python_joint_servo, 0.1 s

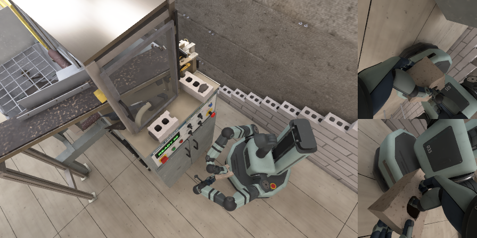R joints 135 -13 41 81 -42 -85 -112, 324 85 351, -4 14 -99, -97 -25 0, 13, tips 14 26 104, 20 52 105, 6 51 105, -8 36 47. L joints 117 29 45 87 41 -89 20, 378 99 335, -80 -57 19, 17 10 98, 61, tips 14 -3 104, 17 -78 105, 3 -76 105, -10 -79 102. Torso joints 14. Camera 523 471 2043, 7 -46 -88, -100 1 -9
right.servo_j([2.361, -0.226, 0.723, 1.417, -0.736, -1.485, -1.956])
right.gripper.move(0.013)
right.move_thumb(0.014, 0.026, 0.104)
right.move_index(0.020, 0.052, 0.105)
right.move_middle(0.006, 0.051, 0.105)
right.move_ring(-0.008, 0.036, 0.047)
left.servo_j([2.043, 0.499, 0.779, 1.514, 0.715, -1.554, 0.344])
left.gripper.move(0.061)
left.move_thumb(0.014, -0.003, 0.104)
left.move_index(0.017, -0.078, 0.105)
left.move_middle(0.003, -0.076, 0.105)
left.move_ring(-0.010, -0.079, 0.102)
torso.move(0.014)

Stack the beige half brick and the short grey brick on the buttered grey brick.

right.servo_j([2.368, -0.226, 0.722, 1.425, -0.729, -1.479, -1.968])
right.gripper.move(0.000)
right.move_thumb(0.016, 0.053, 0.091)
right.move_index(0.018, 0.037, 0.099)
right.move_middle(0.004, 0.037, 0.097)
left.servo_j([2.034, 0.496, 0.777, 1.511, 0.724, -1.549, 0.327])
left.gripper.move(0.047)
left.move_thumb(0.014, -0.036, 0.099)
left.move_index(0.017, -0.058, 0.105)
left.move_middle(0.003, -0.067, 0.104)
left.move_ring(-0.010, -0.072, 0.102)
torso.move(0.029)
